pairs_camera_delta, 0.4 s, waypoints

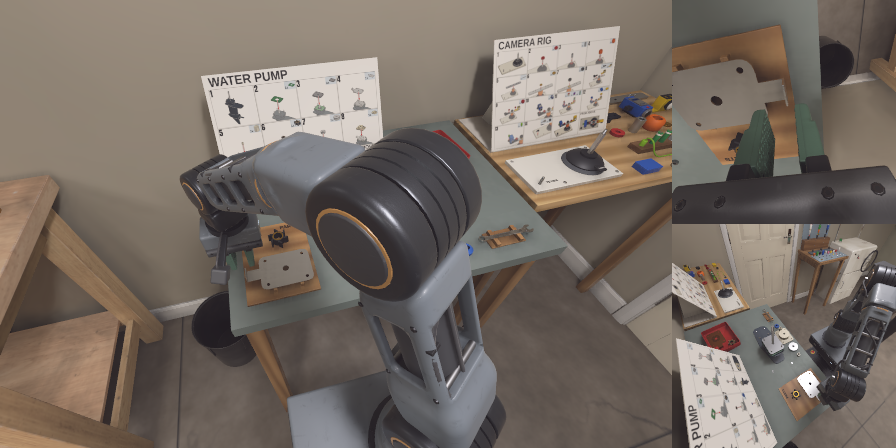R -183 64 625, 0 66 75, -97 20 -17, 22. Base. Head -14 49. Camera 590, 0 -66 -75

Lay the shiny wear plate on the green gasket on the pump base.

position x=-1 y=+36 z=+31
